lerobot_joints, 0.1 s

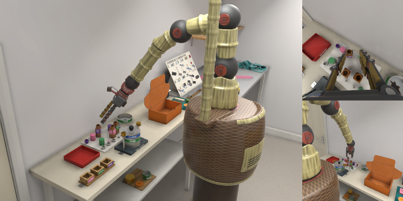R joints -22 3 97 44 -99 -20 -107, 599 325 120, 35 50 -79, 81 -59 -1, 49. Torso joints 375. Base. Camera -751 1131 913, 69 -60 -40, -65 -76 1
{"j1.pos": -21.7, "j2.pos": 2.6, "j3.pos": 97.1, "j4.pos": 44.0, "j5.pos": -99.2, "j6.pos": -19.6, "j7.pos": -106.6, "grip.pos": 37, "t1.pos": 375.3, "forward.pos": 0.0, "left.pos": 0.0, "turn_left.pos": 0.0}

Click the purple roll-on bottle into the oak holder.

{"j1.pos": -23.7, "j2.pos": 3.7, "j3.pos": 96.9, "j4.pos": 42.8, "j5.pos": -96.0, "j6.pos": -17.1, "j7.pos": -106.2, "grip.pos": 37, "t1.pos": 375.3, "forward.pos": 0.0, "left.pos": 0.2, "turn_left.pos": 0.0}
